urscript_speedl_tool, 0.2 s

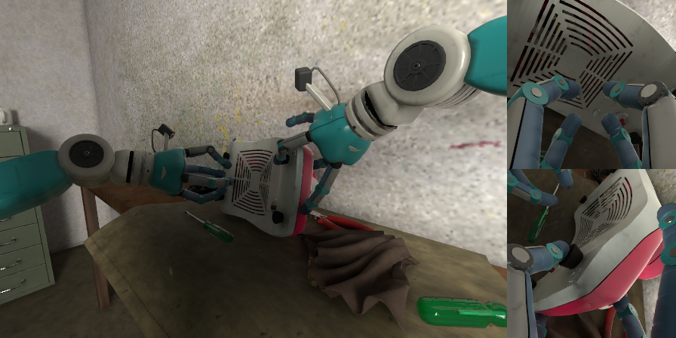R 72 74 399, -47 53 70, 88 21 43, 55, tips 0 -34 123, 75 0 122, 0 34 123, -78 0 120. L -57 114 455, 89 21 40, 21 -98 4, 33, tips 0 23 123, 23 0 123, 0 -23 123, -23 0 123. Head 44 12. Camera 234, 0 21 98, 100 0 0

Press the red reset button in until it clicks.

speedl(in_tool([0.000, 0.000, 0.000, 0.00, 0.00, 0.00]), a=5) # right
rq_move(175) # right
set_thumb([0.000, 0.000, 0.000]) # right
set_index([0.000, 0.000, 0.000]) # right
set_middle([0.000, 0.000, 0.000]) # right
set_ring([0.000, 0.000, 0.000]) # right
speedl(in_tool([-0.167, -0.039, 0.022, -0.05, -0.29, 0.05]), a=5) # left
rq_move(188) # left
set_thumb([0.000, 0.000, 0.000]) # left
set_index([0.000, 0.000, 0.000]) # left
set_middle([0.000, 0.000, 0.000]) # left
set_ring([0.000, 0.000, 0.000]) # left
set_head([0.00, 0.00])
